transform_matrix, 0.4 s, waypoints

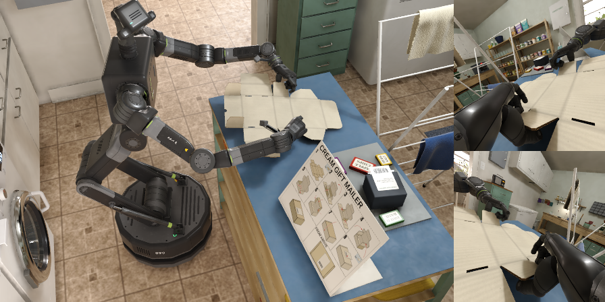R 650 -117 46, 5 54 -84, 69 59 42, 22, tips 22 22 105, 16 75 108, 6 43 75, -10 40 66, -21 39 59. L 651 121 44, 5 -55 -84, -69 59 -42, 22, tips 21 -22 104, 16 -75 108, 6 -43 75, -10 -40 66, -21 -39 60. Base. Camera 402 -1499 1412, -2 68 -73, 100 -2 -4
right matrix: -0.723 0.689 0.048 0.650 0.597 0.589 0.544 -0.117 0.347 0.422 -0.837 0.046; gripper: 0.022; thumb: 0.022 0.022 0.105; index: 0.016 0.075 0.108; middle: 0.006 0.043 0.075; ring: -0.010 0.040 0.066; little: -0.021 0.039 0.059
left matrix: -0.722 -0.691 0.047 0.651 -0.597 0.586 -0.548 0.121 0.351 -0.424 -0.835 0.044; gripper: 0.022; thumb: 0.021 -0.022 0.104; index: 0.016 -0.075 0.108; middle: 0.006 -0.043 0.075; ring: -0.010 -0.040 0.066; little: -0.021 -0.039 0.060
base: 0.000 0.000 0.000

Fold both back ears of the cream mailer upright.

right matrix: -0.722 0.690 0.047 0.650 0.598 0.589 0.544 -0.118 0.347 0.421 -0.838 0.047; gripper: 0.024; thumb: 0.020 0.020 0.105; middle: 0.006 0.044 0.075
left matrix: -0.722 -0.690 0.047 0.651 -0.599 0.591 -0.540 0.123 0.345 -0.418 -0.840 0.045; gripper: 0.023; thumb: 0.020 -0.020 0.105; index: 0.016 -0.074 0.107; middle: 0.006 -0.043 0.074; ring: -0.009 -0.040 0.066
